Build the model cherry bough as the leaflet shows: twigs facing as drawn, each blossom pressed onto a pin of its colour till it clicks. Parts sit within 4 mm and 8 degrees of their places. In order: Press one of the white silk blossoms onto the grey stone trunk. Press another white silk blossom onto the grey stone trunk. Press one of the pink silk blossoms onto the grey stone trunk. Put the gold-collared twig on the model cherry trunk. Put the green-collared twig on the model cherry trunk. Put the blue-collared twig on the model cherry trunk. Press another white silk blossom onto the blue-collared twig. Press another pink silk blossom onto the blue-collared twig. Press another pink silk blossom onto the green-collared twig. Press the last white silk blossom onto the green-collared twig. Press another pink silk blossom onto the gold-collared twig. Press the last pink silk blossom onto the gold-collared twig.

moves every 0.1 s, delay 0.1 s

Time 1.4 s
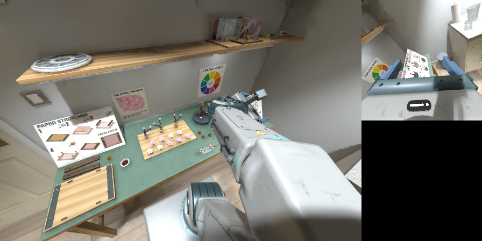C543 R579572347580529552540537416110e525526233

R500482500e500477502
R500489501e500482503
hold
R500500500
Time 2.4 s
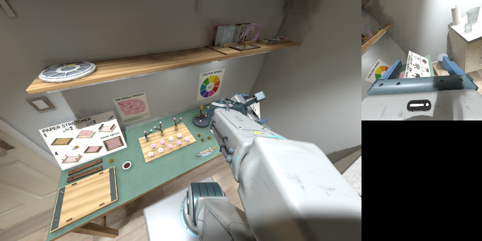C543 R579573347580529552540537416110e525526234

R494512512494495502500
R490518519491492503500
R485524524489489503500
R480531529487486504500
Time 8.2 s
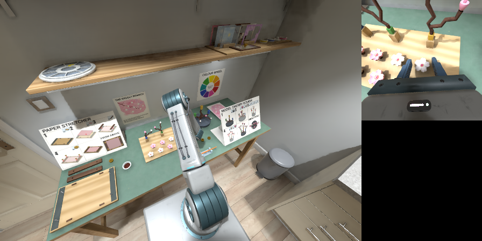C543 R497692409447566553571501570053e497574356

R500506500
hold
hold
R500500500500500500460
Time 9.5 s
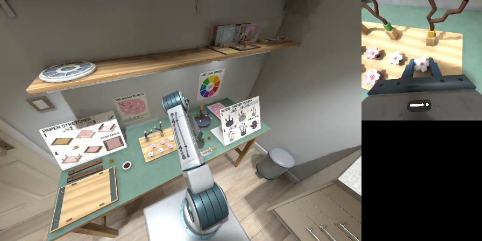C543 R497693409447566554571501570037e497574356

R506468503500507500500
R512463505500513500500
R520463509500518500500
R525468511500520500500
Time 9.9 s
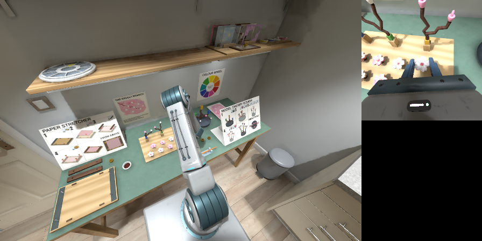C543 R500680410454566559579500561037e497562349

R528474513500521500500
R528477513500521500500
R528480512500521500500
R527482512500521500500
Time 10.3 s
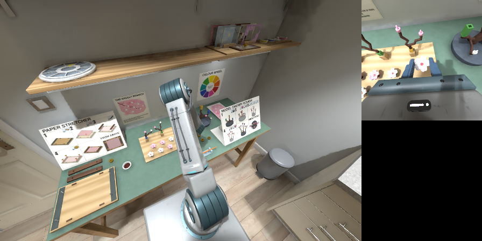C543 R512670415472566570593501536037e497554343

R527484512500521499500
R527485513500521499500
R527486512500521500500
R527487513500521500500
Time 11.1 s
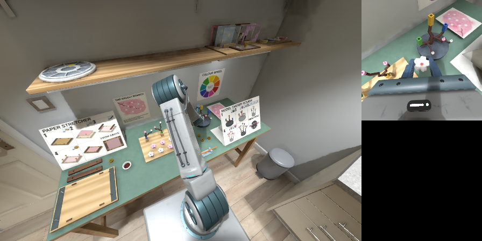C543 R533659425516566573598501478037e491552339

R528495515500521500500
R527497515500521499500
R527498515501521499500
R527500516501521500500
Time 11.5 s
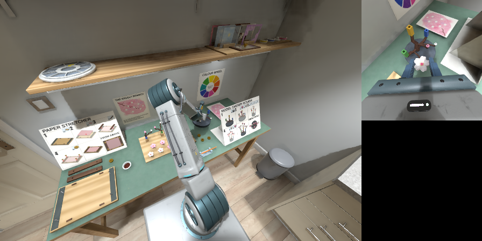C543 R544658431536566565587500451037e486558342

R528502517500521500500
R529504518500521499500
R529507519500521499500
R529511521500521500500
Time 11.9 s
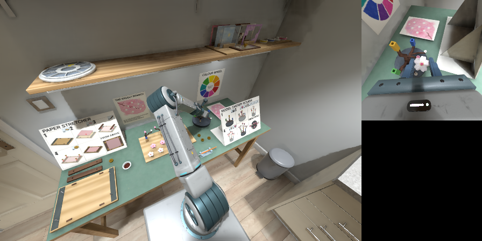C543 R555659438554566552569500428037e484571350

R531515523500520500500e509548526
R531519523500519500500e515551526
R524521518500513499500e517542521
R518519512501507499500e516528514
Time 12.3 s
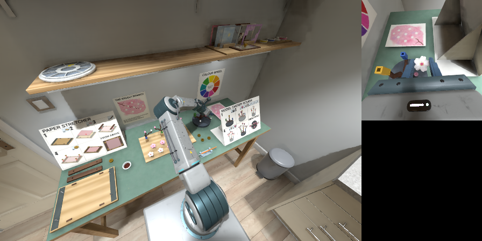C543 R568665447566567535547500412037e490590360

R511513506e509517508
R505508503
R502504502
hold
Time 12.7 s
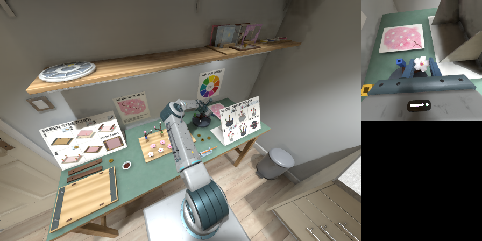C543 R571671450568566533544500410037e493595362

hold
R500500500
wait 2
R500501500
R500503500
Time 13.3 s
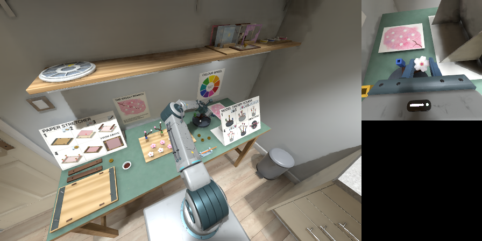C543 R572671450567566533544500410037e493595362

R500504500
R500505501
R499505501
R499505500
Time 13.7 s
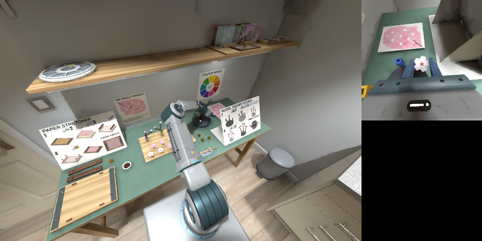C543 R572673450567566533544500410037e493596362

R500505500
R500505501
R500506501
R500506500
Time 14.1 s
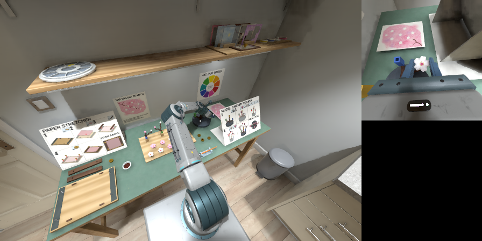C543 R571675451567566533544500410037e493598363

R500506500
R500506500
R500506500
R500506500
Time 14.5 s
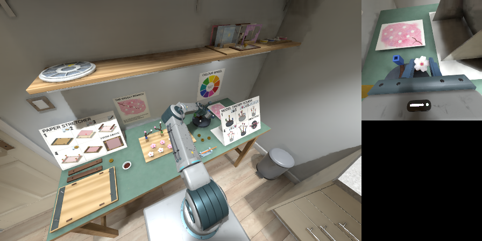C543 R571677451568566533544500410037e493600363

R500505500
hold
hold
R500500500
hold
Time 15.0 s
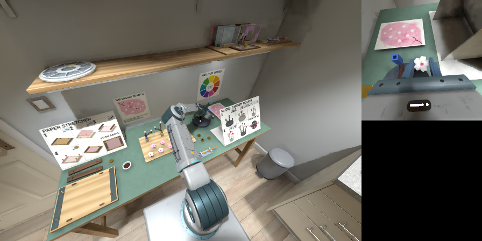C543 R571678451568566533544500410037e493600363

hold
hold
R500500500500500500515
hold
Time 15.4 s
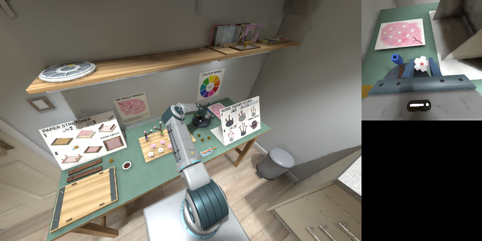C543 R571678450567566534544501410046e493600363

hold
hold
R499497499
R494491497499499500500
R486482494499496500500
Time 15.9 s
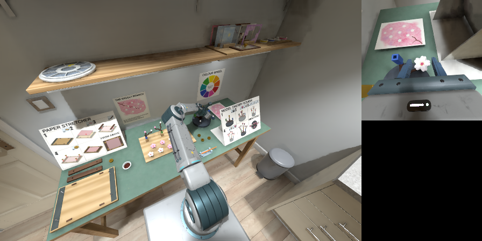C543 R571678450567566534544501410052e492598362

R474471491499491500500
R464467487499486501500
R456470484498482501500
R454479482497480501500
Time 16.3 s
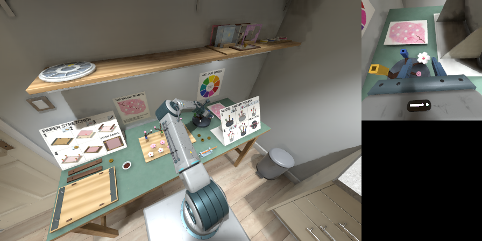C543 R560666446561567542557500418052e485581355

R455485482498479500500
R457489482498479501500
R458492482498479501500
R460494482498479501500
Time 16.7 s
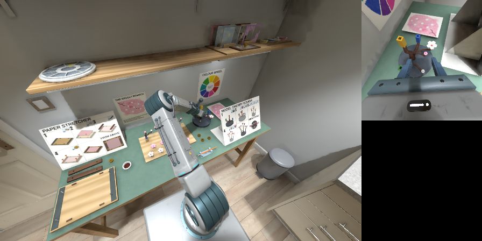C543 R542660439546569556578498438052e481565344

R461498480498479501500
R462500480498479501500
R463502479498479501500e512475485
R463504478497479501500
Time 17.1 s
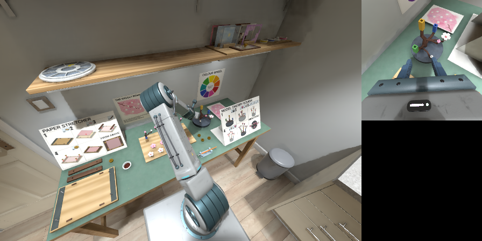C543 R526659431528570566593498463052e483554337

R464506477497479501500
R464509476498479501500
R465512475498479501500
R465515473498479501500
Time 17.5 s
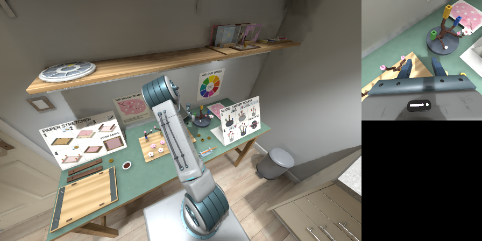C543 R512662421507572569600498492052e487548333

R466517472498479501500e506497500
R465520470498479501500e503500503
R464523468498479501500
R464527466497480501500
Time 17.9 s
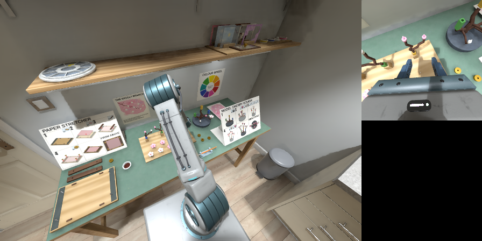C543 R498669409487574566598498521052e487548333

R465532468498482501500
R470534475498485501500
R479531486499491501500
R488524496499496501500
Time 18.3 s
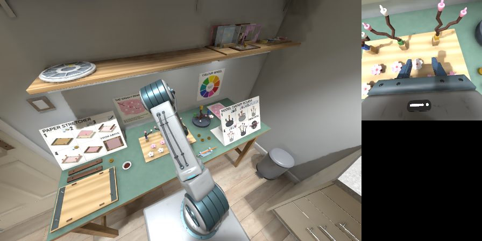C543 R485682398472576559590500543052e481557338

R495516501
R498509502500499500500
R500504501
hold
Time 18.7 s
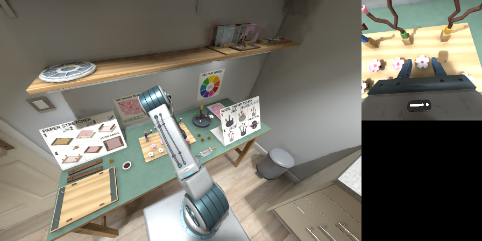C543 R482688398470576558589501545052e479561340

R500500501
hold
hold
hold
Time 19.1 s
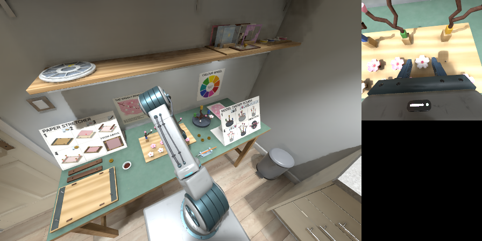C543 R482688398470576558589501546052e479562340

R499506504
R497512508500501500500
R497515507
R499513502
R500507500
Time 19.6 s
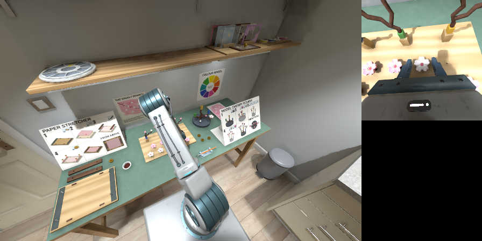C543 R481692400470576558589501545052e477566343

hold
hold
R500500499500500500460
R500500499500500500460
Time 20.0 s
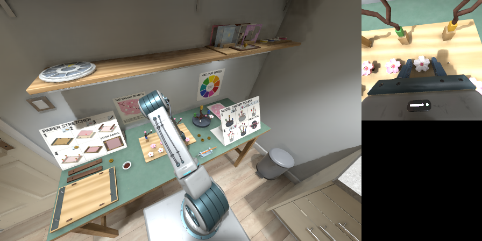C543 R481694400470576558589501545052e477567343

R500500500500500500460
R500500500500500500490
R500500500500500500490
R500500500500500500490
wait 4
R500491500
R501481500
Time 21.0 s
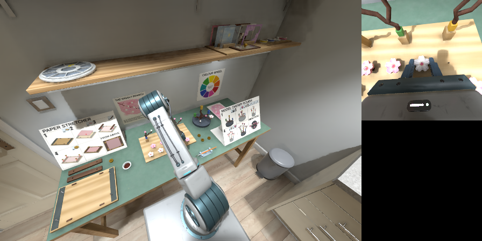C543 R481694400470576558589501545039e477566343

R505471503500502500500
R512468506500505500500e518470487
R523472514500508500500
R534480520500509500500
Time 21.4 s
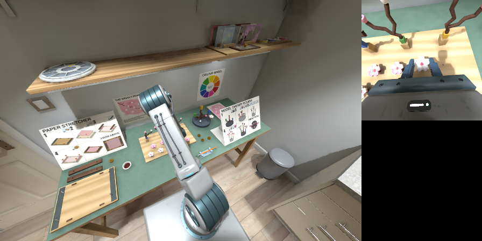C543 R484682402473575560591501541039e483556338

R544486527500512500500
R550487529500515500500
R553487530500516500500
R554487530500517499500
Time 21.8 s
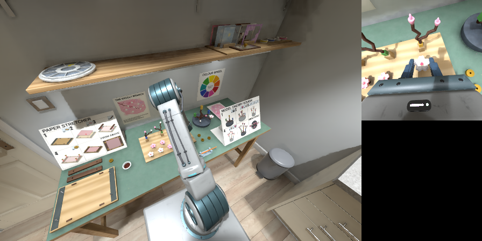C543 R502676412484576563597501524039e493553341

R554488530500517499500
R553487530500517500500e527498509
R553487530500516500500e530499509
R552487529500514500500e531501509
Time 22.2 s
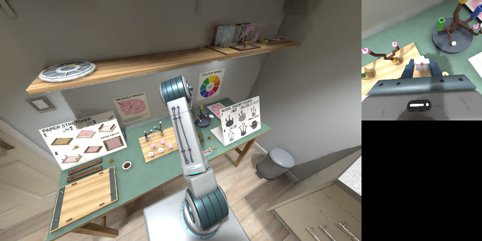C543 R524671425499576565600501501039e504553345

R547491527500511500500e530503509
R540494525500509500500e528505510
R528502520e521510511
R515508515501502499500e512512510
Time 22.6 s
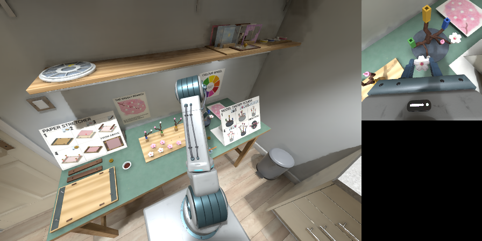C543 R541668436508576564599501486039e515555348

R506510509e504511508
R502507505e501508506
R501504502500500500500e499504503
R500502501e499502502
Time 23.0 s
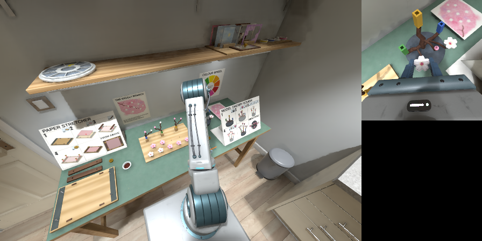C543 R544671439510575565599500485039e516558351

Re500501501
hold
hold
hold
R500501501
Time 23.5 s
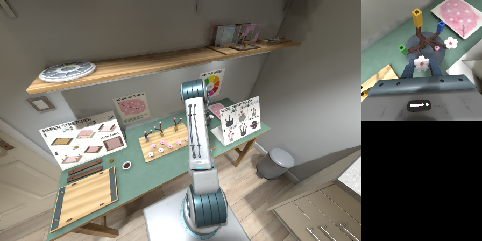C543 R544672439510576565599500485039e516559351

R501502502
R501504502
R500505501
R500505500
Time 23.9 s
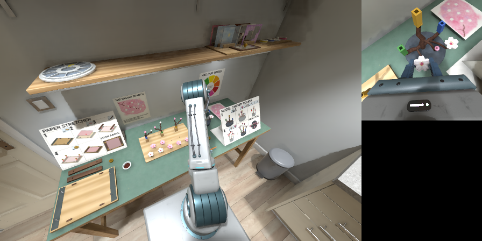C543 R544673440510576565599500485039e516560352

R500505500
R500506500
R500507500
R500505500
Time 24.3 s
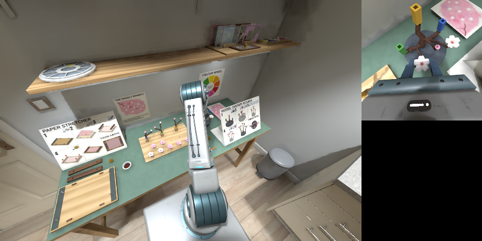C543 R544675440510575565599500485039e515562353

hold
R499503500
hold
hold
R500500500500500500500
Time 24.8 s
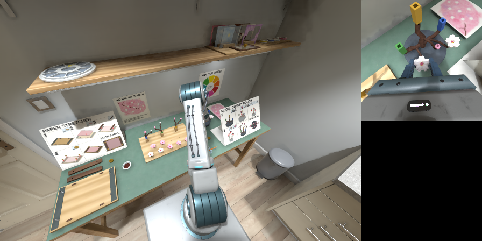C543 R544675440510575565599500485039e515562354

hold
hold
hold
R500500500500500500515
R500500500500500500513
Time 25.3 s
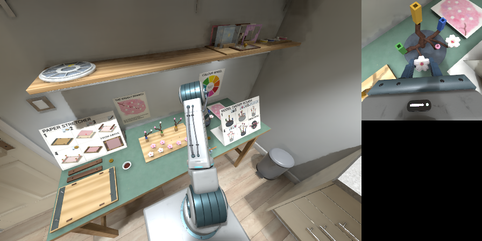C543 R544675440510575565599500485041e515562353

hold
hold
R500497499
R499491495500499500500
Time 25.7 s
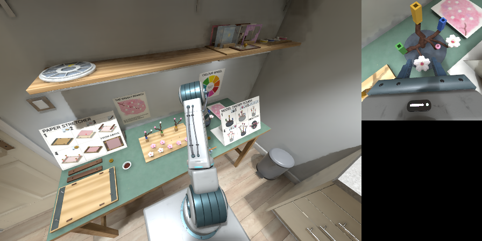C543 R544675440510575565599500485052e515562353

R495484489500498501500
R488478483500495501500
R477479478500491501500
R464489474501487501500
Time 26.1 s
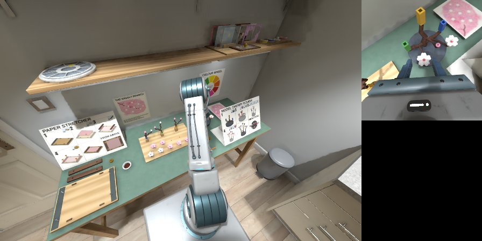C543 R540668434505575566600501492052e515553347

R454500472502485501500
R448507471502482501500
R448508471502481501500e484496493
R450508471502480501500
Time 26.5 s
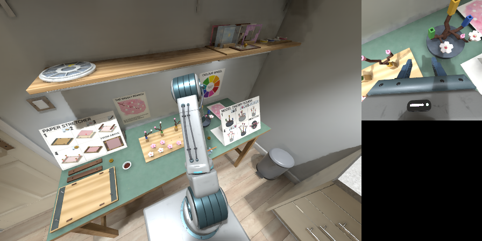C543 R520669422488573567599502515052e507550343

R452508472502480501500
R452508473502479501500
R453508473502479502500
R455508473501480502500
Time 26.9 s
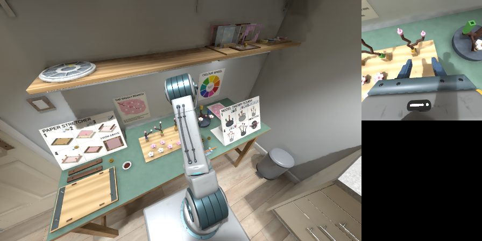C543 R501672411468571563590502543052e502550342

R455508473501480501500
R454507473502479501500
R452508471502479502500
R451508470502480502500
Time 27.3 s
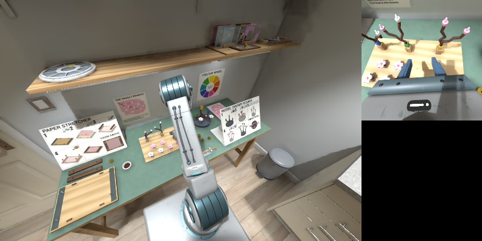C543 R483675400451569553575502566052e497552341

R449508469502480501500e485506499
R448508467502481501500
R450510468502483501500
R453514472501486501500e467515495
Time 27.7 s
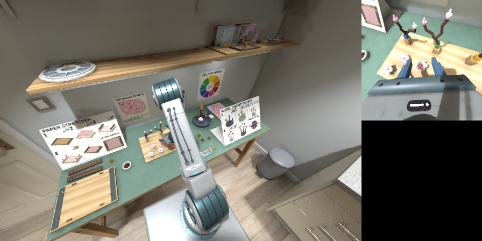C543 R462678387437567540555501584052e489555341

R460517480501489501500e463519495
R472519489e465522496
R485517496500497500500e474520498
R493512500500499500500
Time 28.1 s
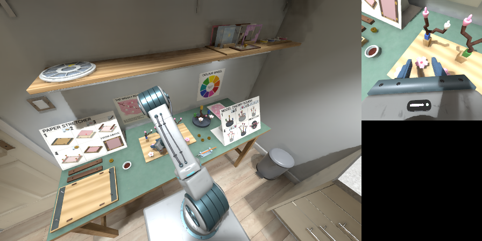C543 R450686381433566534546501589052e476563339

R496507501
hold
R500501501
hold
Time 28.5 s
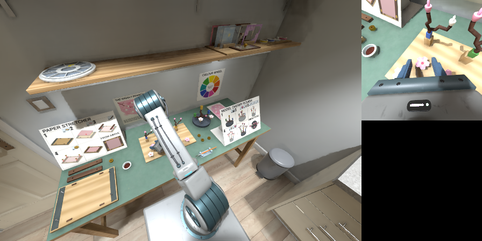C543 R449688381433566534546501589052e474565339

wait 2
R496506503e490508498
R492511505e482516497
R492515504e483518499
R496512501e491514502
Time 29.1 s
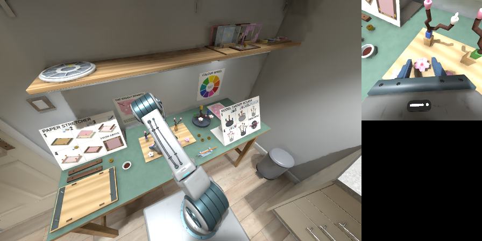C543 R447691383433566534546501589052e470569339

R501508500e496508502
hold
hold
R500499500500500500460
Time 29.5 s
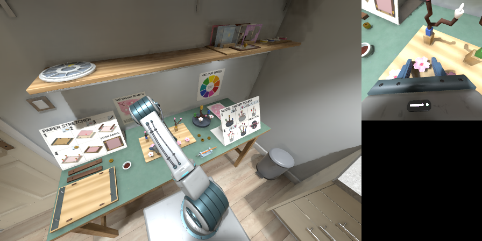C543 R447693383433566534546501589052e468571339

R500500500500500500460
R500500500500500500460
R500500500500500500490
R500500500500500500490
R500500500500500500490
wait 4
R500491500
R501482500500501500500
